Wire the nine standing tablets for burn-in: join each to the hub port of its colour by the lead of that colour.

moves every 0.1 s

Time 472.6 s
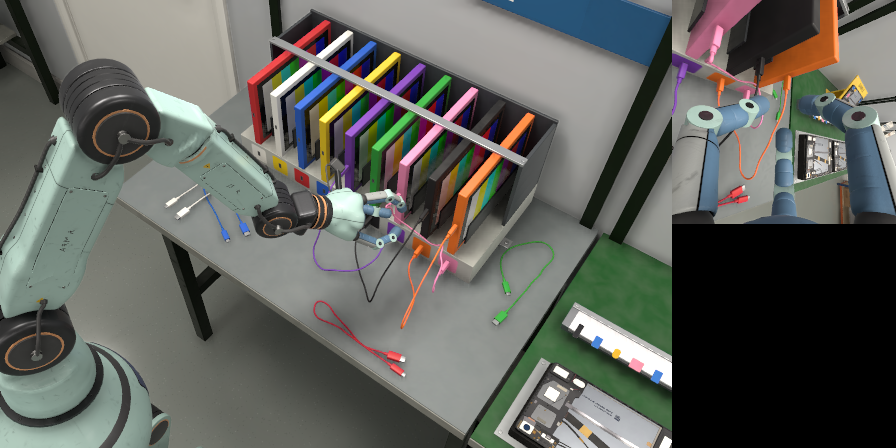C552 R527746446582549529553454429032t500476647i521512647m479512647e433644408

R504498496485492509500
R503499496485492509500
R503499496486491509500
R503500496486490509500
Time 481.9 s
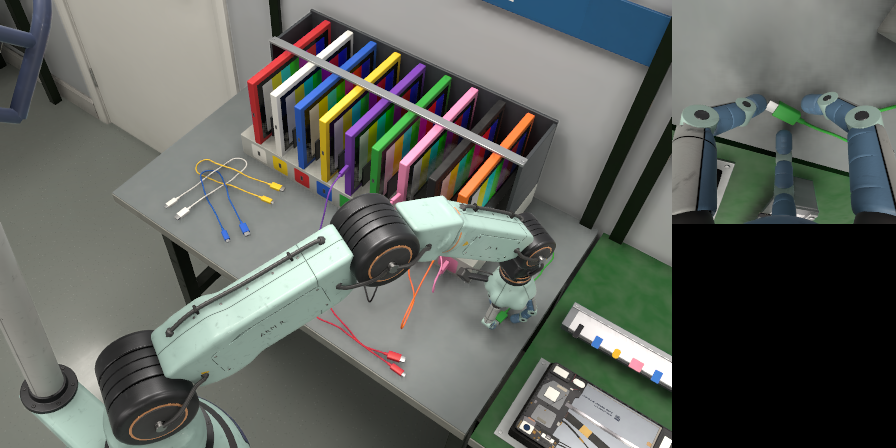C552 R583798425500600500569500572038t500473647i523514647m477513647e516691393

R500503500
R501502500
R501502500
R500503500
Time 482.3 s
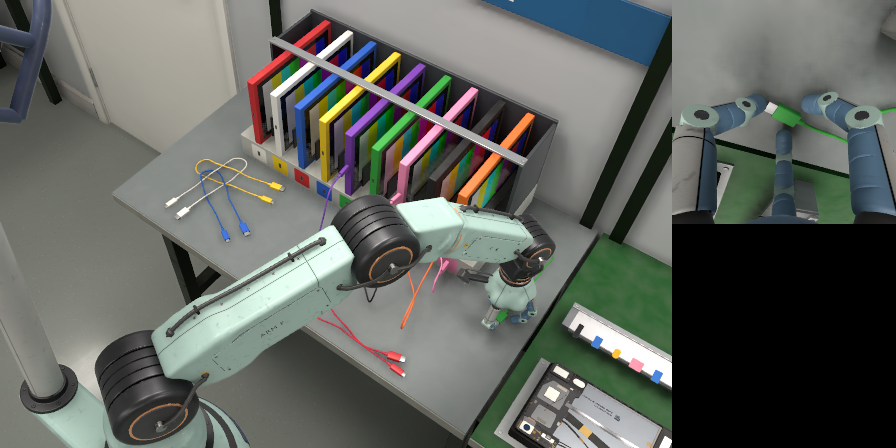C552 R584799425500600500569500572038t500473647i523513647m477513647e516692393

R500500500
hold
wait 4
Rt500505500i496497500m505497500
hold
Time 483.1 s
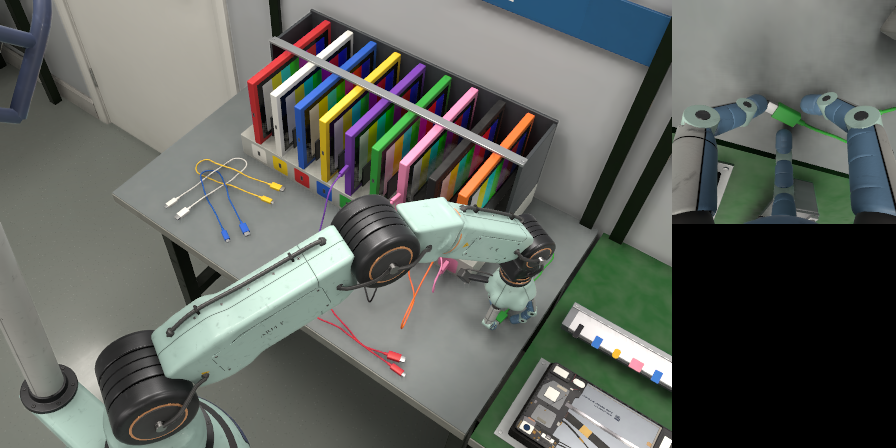C552 R584799425500600500569500572034t500475647i522513647m478512647e516692393

Rt500505500i495497500
Rt500505500i495497500m505497500
Rt500505500i495497500m505497500
Rt500505500i495497500m505497500
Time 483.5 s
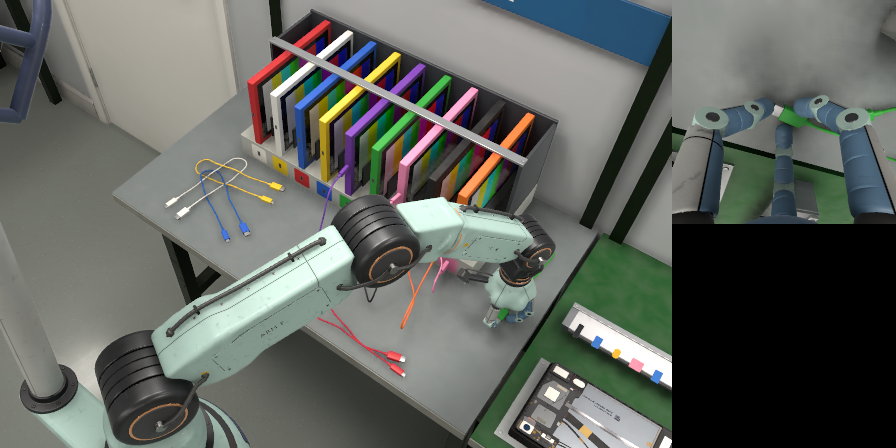C552 R584799425500600500569500572021t500481647i516509647m484509647e516692393

Rt500505500i495497500m505497500
Rt500501500i495497500m505497500
R500501500t500503498i495497497m505497497
Rt500508496i489494494m511494494
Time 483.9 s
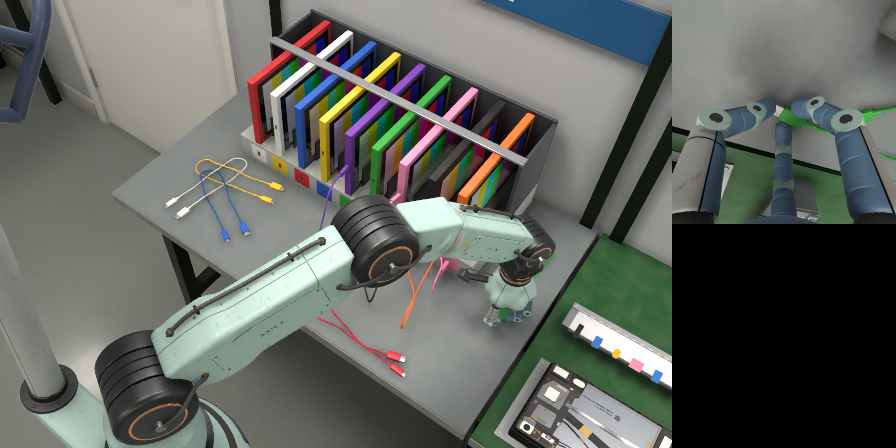C552 R584799425500600500569500572017t500483647i515508647m486507647e516692393

Rt500513494i484491490m516492490
Rt500513494i483492490m516492490
hold
Ri484493491
